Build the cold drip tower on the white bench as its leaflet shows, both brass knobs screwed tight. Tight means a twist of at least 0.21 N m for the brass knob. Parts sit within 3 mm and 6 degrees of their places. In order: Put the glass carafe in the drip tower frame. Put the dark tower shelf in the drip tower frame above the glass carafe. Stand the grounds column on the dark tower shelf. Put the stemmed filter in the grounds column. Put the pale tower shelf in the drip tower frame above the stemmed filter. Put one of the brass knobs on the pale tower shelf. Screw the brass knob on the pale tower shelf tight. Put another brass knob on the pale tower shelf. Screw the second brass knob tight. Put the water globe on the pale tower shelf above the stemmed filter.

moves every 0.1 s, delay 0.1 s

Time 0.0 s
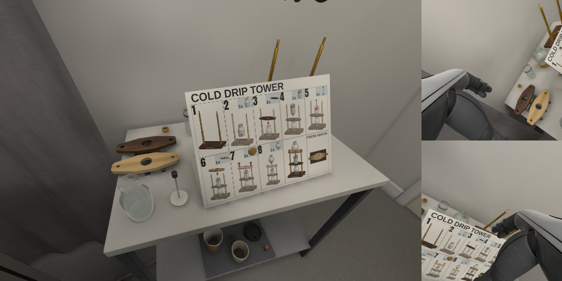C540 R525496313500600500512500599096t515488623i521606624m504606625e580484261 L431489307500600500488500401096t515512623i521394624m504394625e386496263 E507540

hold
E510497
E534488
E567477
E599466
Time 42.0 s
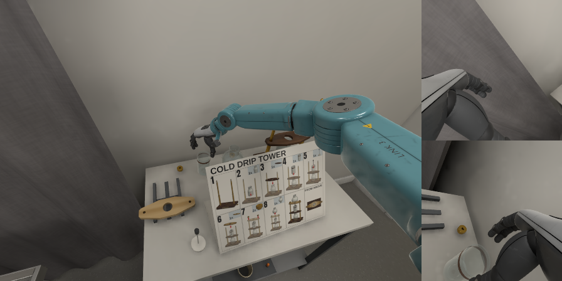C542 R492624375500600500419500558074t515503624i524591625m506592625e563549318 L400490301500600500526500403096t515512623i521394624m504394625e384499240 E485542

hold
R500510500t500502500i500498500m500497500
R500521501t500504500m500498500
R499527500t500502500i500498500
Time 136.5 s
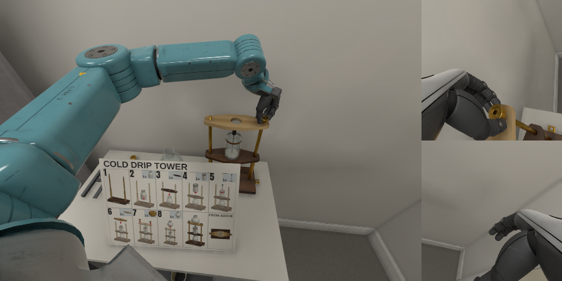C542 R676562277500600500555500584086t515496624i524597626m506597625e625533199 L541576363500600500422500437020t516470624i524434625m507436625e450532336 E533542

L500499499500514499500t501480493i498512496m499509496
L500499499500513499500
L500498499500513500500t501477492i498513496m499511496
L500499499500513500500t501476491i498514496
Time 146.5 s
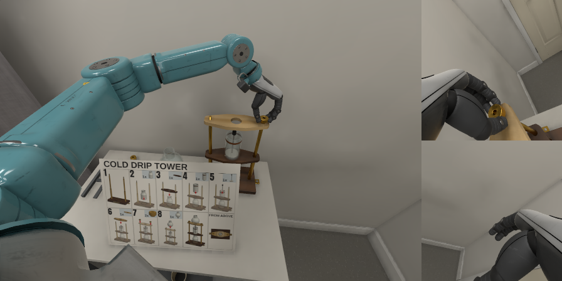C542 R676562277500600500555500584086t515496624i524597626m506597625e625533199 L541577364500600500401500484019t519469624i523434625m505436625e450537336 E533542

Lt496475490m500511495
hold
hold
Lt494475490
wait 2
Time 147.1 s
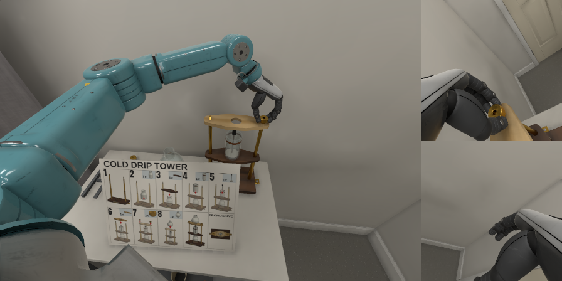C542 R676562277500600500555500584086t515496624i524597626m506597625e625533199 L541577364500600500401500488019t519469624i523434625m505436625e451538336 E533542

hold
hold
L500499499500504500500t493475490
L500499499500507500500
L500500499500509500500
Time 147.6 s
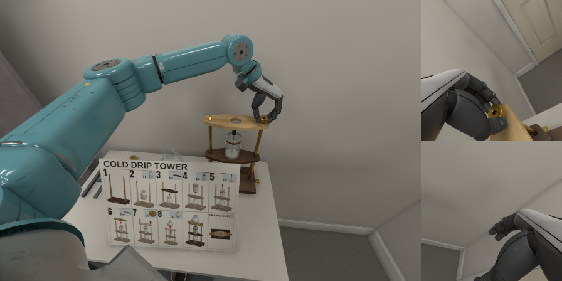C542 R676562277500600500555500584086t515496624i524597626m506597625e625533199 L541577364500600500401500490019t518469624i523434625m505436625e451538336 E533542

L500500499500509500500
L500499499500509500500t492475490
L500500499500509500500
hold
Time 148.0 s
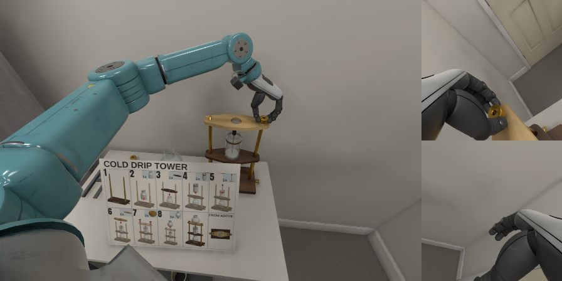C542 R676562277500600500555500584086t515496624i524597626m506597625e625533199 L541576363501600500400501501019t518469624i523434625m505436625e453539336 E533542

L501499498500503501500
hold
hold
hold
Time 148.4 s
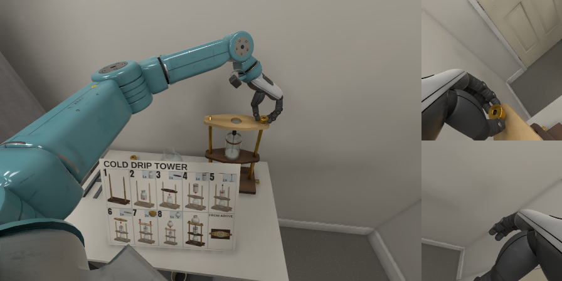C542 R676562277500600500555500584086t515496624i524597626m506597625e625533199 L541577364500600500400500506019t514469624i523434626m505437624e454539336 E533542

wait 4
L500499498t497480493i499514496m501508497
Lt498492498i500505499m501503499
Lt500501500i500499500m500499500
Lt500501500
Lt499501500i499498500m500498500
L500499499t500501500i500498500m500499500
Lt500505500i500495500m500496500
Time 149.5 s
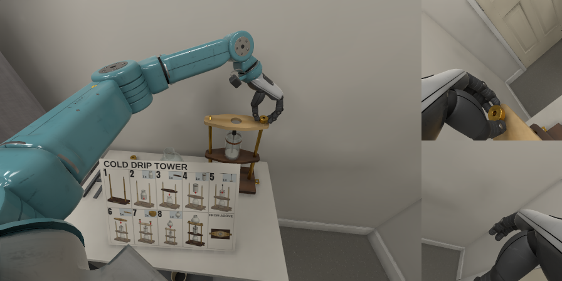C542 R676562277500600500555500584086t515496624i524597626m506597625e625533199 L541576363500600500400500507024t514472624i523433626m505434625e454539336 E533542

Lt501510500i500494500m501491500
Lt501508500i500495500m501491500
Lm501496500
L500498501
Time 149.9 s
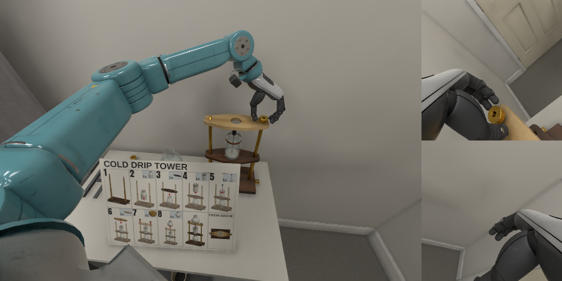C542 R676562277500600500555500584086t515496624i524597626m506597625e625533199 L541576363500600500400500507040t515480624i523426626m506425625e454539336 E533542

L500486500
L500470500e502483499
L500456500e505475498
L499449500e509473497
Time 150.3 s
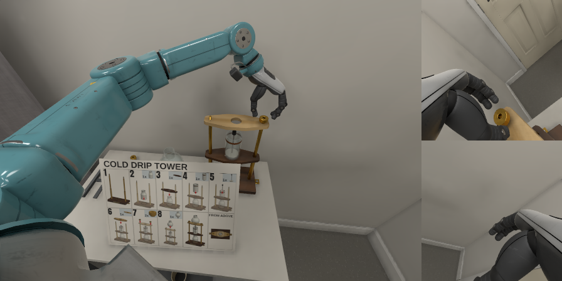C542 R676562277500600500555500584086t515496624i524597626m506597625e625533199 L541568363500600500400500507040t515481624i523426626m506426625e455532336 E533542

L498446500500499500500e508472495
L494446501500497500500t500501500i501499499m500498500
L485451503500492500500
L477460506500488500500
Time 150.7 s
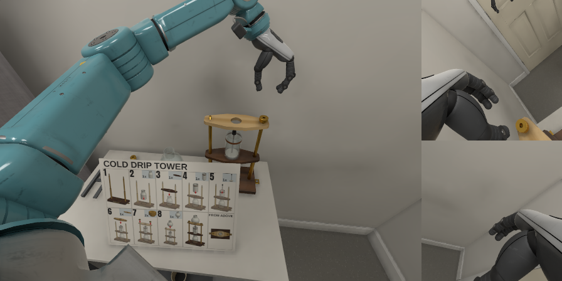C542 R676562277500600500555500584086t515496624i524597626m506597625e625533199 L540548363500600500400500505041t515481624i523426626m506426625e458524334 E533542

L469479508500484500500i500499500
L465498509500482500500
L463514509500481500500
L463523509500481500500e455510498
